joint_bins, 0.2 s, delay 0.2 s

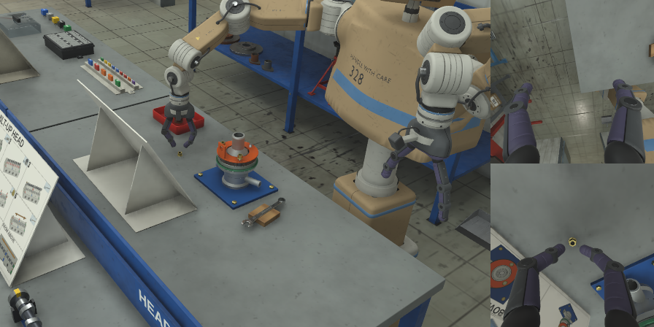R joints 91 37 -127 60 -58 18 -33, 456 -431 46, -1 0 -100, -87 49 1, 23, tips 0 -20 146, 0 20 147. L joints -24 146 24 89 -76 50 -149, 372 427 382, 0 0 -100, 0 -100 0, 126, tips 0 75 146, 0 -74 147. Torso joints 603. Base. Camera 1099 991 961, -45 -72 -53, -87 50 6

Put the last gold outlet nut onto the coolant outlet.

123 126 128 124 131 128 128 47 128 128 128 128 128 128 128 128 128 128 128 128 128 255 128 128 128 128 128 128 128 128 128 128
